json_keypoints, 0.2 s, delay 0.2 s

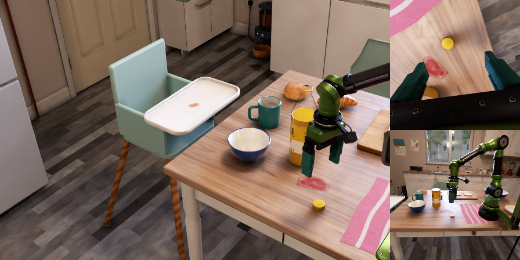R 313 40 161, -1 8 -100, 26 96 8, 94. Camera -109 1012 990, 54 -62 -57, -77 -63 -6
{"arm": {"points": [313.8, 30.3, 280.6, 297.7, -14.5, 156.6, 327.8, 95.1, 165.5]}}

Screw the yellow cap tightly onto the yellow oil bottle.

{"arm": {"points": [309.9, 28.6, 205.6, 312.3, -27.3, 85.1, 307.7, 86.6, 86.0]}}
